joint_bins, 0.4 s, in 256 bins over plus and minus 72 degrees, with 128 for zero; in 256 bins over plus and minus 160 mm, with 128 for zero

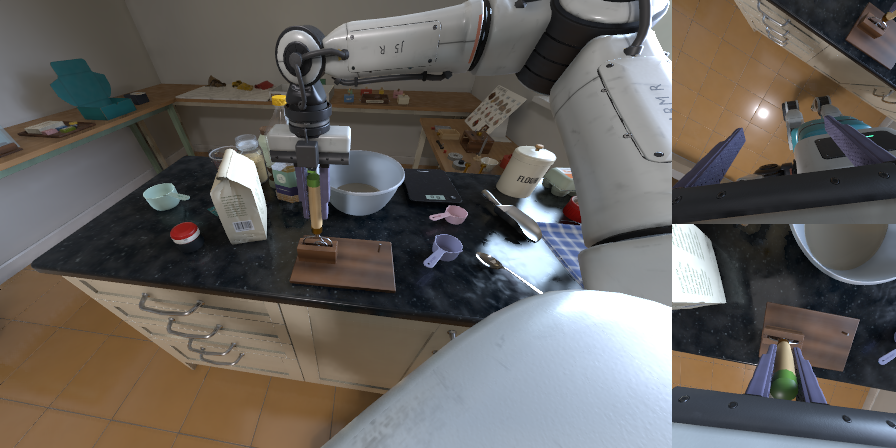R joints 125 38 -117 96 -64 84 86, 471 -202 1057, 0 0 -100, -59 -81 0, 25. L joints 155 39 -94 98 -31 116 -108, 250 174 1312, 0 0 -100, 0 -100 0, 128. Torso joints 372. Base. Head -32 42. Camera 141 -44 1348, 63 -39 -67, -53 -85 0

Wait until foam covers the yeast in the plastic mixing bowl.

128 128 128 128 128 128 128 112 128 128 128 128 128 128 128 255 128 128 128 128 128 128
